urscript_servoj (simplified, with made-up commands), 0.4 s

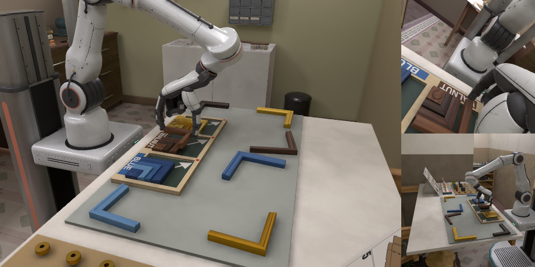R joints 3 13 104 -43 126 138, 421 -29 66, -2 0 -100, -100 10 2, 62, tips 22 10 177, 22 123 178, 9 64 89, -14 61 80, -31 59 72. Torso joints 389. Base. Camera 767 -878 472, -28 86 -42, 95 31 0
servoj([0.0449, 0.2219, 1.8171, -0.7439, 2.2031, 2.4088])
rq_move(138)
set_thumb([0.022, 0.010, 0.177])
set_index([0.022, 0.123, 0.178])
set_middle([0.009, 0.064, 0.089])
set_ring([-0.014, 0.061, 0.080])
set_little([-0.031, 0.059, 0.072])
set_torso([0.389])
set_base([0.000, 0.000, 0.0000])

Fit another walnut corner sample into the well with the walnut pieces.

servoj([0.0431, 0.2266, 1.8157, -0.7431, 2.1999, 2.4116])
rq_move(167)
set_thumb([0.022, 0.025, 0.176])
set_index([0.023, 0.108, 0.178])
set_ring([-0.014, 0.062, 0.079])
set_little([-0.030, 0.059, 0.072])
set_base([0.000, 0.000, -0.0001])
